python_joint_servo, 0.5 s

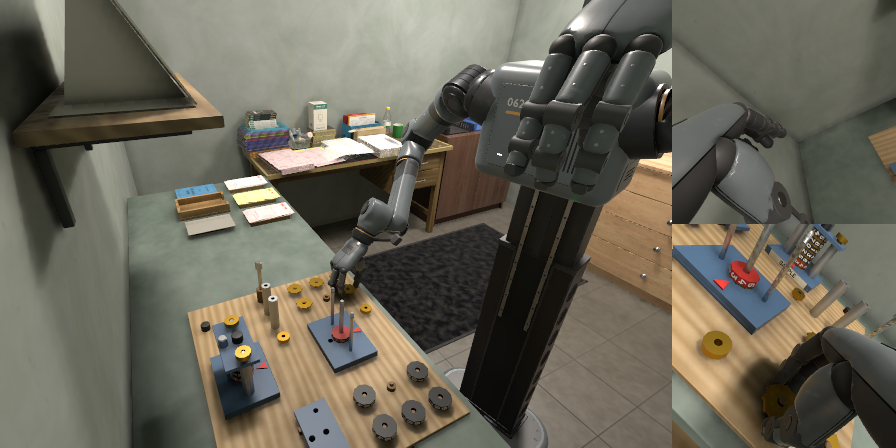R joints -31 51 -27 117 -7 -37 57, 360 -307 28, 1 1 -100, 100 -4 1, 35, tips 17 20 124, 26 71 125, 6 72 125, -13 40 62. L joints 154 73 -131 112 107 -57 56, 580 181 586, 0 0 -100, -100 -1 0, 96, tips 17 13 122, 29 -106 123, 6 -107 125, -18 -107 121. Torso joints 828. Base. Camera 917 281 674, -57 -66 -48, -76 65 1
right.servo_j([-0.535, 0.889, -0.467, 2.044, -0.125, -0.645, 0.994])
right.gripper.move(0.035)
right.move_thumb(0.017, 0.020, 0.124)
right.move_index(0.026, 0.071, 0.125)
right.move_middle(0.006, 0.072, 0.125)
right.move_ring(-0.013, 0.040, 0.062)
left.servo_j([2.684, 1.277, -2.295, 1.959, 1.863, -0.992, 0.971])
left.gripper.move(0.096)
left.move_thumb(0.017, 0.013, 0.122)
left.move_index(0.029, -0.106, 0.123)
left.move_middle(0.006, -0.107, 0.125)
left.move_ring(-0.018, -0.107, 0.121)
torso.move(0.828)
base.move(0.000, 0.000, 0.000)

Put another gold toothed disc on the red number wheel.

right.servo_j([-0.585, 0.986, -0.402, 2.204, -0.046, -0.728, 0.994])
right.gripper.move(0.020)
right.move_thumb(0.018, 0.033, 0.121)
right.move_index(0.025, 0.064, 0.124)
right.move_middle(0.006, 0.064, 0.123)
right.move_ring(-0.013, 0.040, 0.059)
